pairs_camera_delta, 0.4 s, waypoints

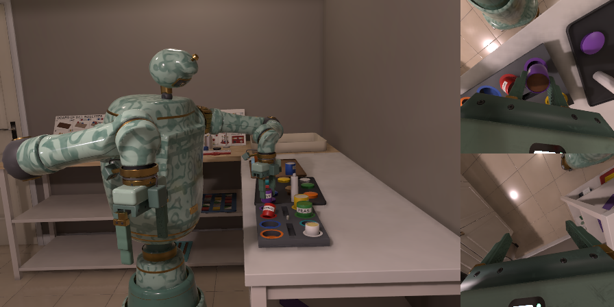R -160 171 733, 5 98 18, 35 -18 92, 110. L 135 146 1401, 4 98 20, 72 -17 67, 40. Base. Camera 490, -4 -98 -19

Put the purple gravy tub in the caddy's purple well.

R: position x=+0 y=+0 z=+0 rotation rx=+0.3 ry=-0.1 rz=+0.3 | L: position x=+0 y=+9 z=-5 rotation rx=-0.8 ry=-0.4 rz=+0.3 grip=-10 | base forward=+0 left=+0 turn_left=+0.0
